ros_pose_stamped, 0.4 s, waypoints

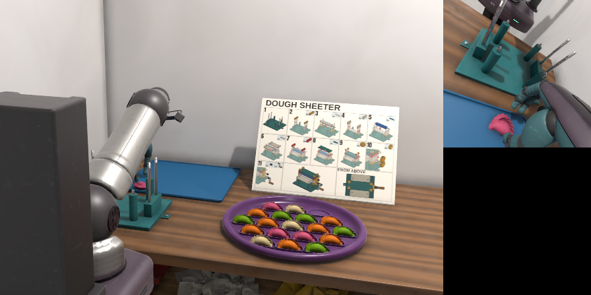R 605 114 53, 0 0 -100, -96 26 0, 41, tips 15 19 125, 24 74 126, 6 74 126, -10 40 66, -22 39 59. Base. Camera -701 -413 547, 94 20 -28, 22 -98 3
pose: {position: {x: 0.6048, y: 0.1140, z: 0.0531}, orientation: {x: 0.607, y: -0.795, z: 0.001, w: 0.000}}
gripper: {position: 0.0405}
thumb: {thumb_x: 0.0153, thumb_y: 0.0187, thumb_z: 0.1247}
index: {index_x: 0.0239, index_y: 0.0741, index_z: 0.1257}
middle: {middle_x: 0.0059, middle_y: 0.0743, middle_z: 0.1257}
ring: {ring_x: -0.0098, ring_y: 0.0402, ring_z: 0.0660}
little: {little_x: -0.0216, little_y: 0.0392, little_z: 0.0593}
base: {forward: 0.0000, left: 0.0000, turn_left: 0.000}

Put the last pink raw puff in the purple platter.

pose: {position: {x: 0.6044, y: 0.1124, z: 0.0217}, orientation: {x: 0.606, y: -0.795, z: -0.002, w: -0.002}}
gripper: {position: 0.0409}
thumb: {thumb_x: 0.0154, thumb_y: 0.0190, thumb_z: 0.1248}
index: {index_x: 0.0238, index_y: 0.0742, index_z: 0.1257}
middle: {middle_x: 0.0059, middle_y: 0.0744, middle_z: 0.1257}
ring: {ring_x: -0.0102, ring_y: 0.0402, ring_z: 0.0657}
little: {little_x: -0.0213, little_y: 0.0391, little_z: 0.0585}
base: {forward: -0.0001, left: -0.0002, turn_left: 0.000}
